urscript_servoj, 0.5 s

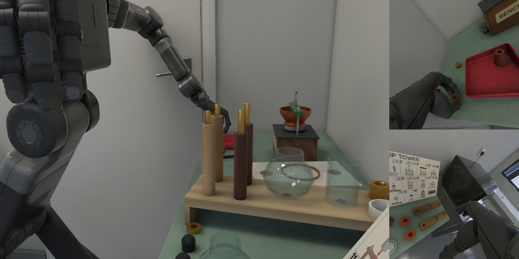R joints 116 102 -96 132 -119 105 -100, 287 -499 349, 0 0 -100, 50 -87 0, 96, tips 15 -12 123, 21 106 124, 4 106 125, -13 107 122, -28 104 102. L joints 67 83 -119 106 4 -39 108, 335 493 19, 2 5 -100, -91 -42 -4, 15, tips 15 -33 123, 23 -62 124, 6 -64 125, -10 -40 62, -21 -40 56. Torso joints 372. Base. Camera 440 -759 377, -15 95 -26, 99 15 -3
servoj([2.0262, 1.7869, -1.6798, 2.2952, -2.0847, 1.8270, -1.7524]) # right
rq_move(0) # right
set_thumb([0.015, -0.012, 0.123]) # right
set_index([0.021, 0.106, 0.124]) # right
set_middle([0.004, 0.106, 0.125]) # right
set_ring([-0.013, 0.107, 0.122]) # right
set_little([-0.028, 0.104, 0.102]) # right
servoj([1.1642, 1.4530, -2.0794, 1.8463, 0.0662, -0.6750, 1.8927]) # left
rq_move(215) # left
set_thumb([0.015, -0.033, 0.123]) # left
set_index([0.023, -0.062, 0.124]) # left
set_middle([0.006, -0.064, 0.125]) # left
set_ring([-0.010, -0.040, 0.062]) # left
set_little([-0.021, -0.040, 0.056]) # left
set_torso([0.372])
set_base([0.000, 0.000, 0.0000])

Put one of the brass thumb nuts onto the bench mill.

servoj([2.0259, 1.7862, -1.6804, 2.2942, -2.0851, 1.8263, -1.7524]) # right
servoj([1.2864, 1.4745, -1.9616, 2.0161, 0.3598, -0.9314, 1.6996]) # left
rq_move(255) # left
set_thumb([0.018, -0.057, 0.114]) # left
set_index([0.022, -0.050, 0.120]) # left
set_middle([0.005, -0.051, 0.119]) # left
set_ring([-0.010, -0.041, 0.058]) # left
set_little([-0.021, -0.040, 0.053]) # left
set_base([0.000, 0.000, 0.0001])
